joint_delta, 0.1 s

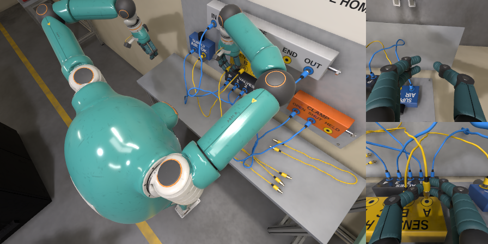R joints 110 34 -78 77 99 -89 -25, 513 -1 1045, 8 0 -100, -4 100 -1, 9, tips 0 -14 145, 12 13 146, -12 12 146. L joints 100 105 -75 132 105 -83 -40, 341 328 1058, 13 0 -99, 0 100 0, 25, tips 0 22 145, 12 -20 146, -12 -21 146. Torso joints 475. Base. Camera 11 -368 1675, 26 44 -86, 72 -68 -13

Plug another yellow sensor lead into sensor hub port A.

R502498495491503502494491t500521489i500483492m500483492 L500500500500500500500501t500500500i500500500m500500500 B500500500
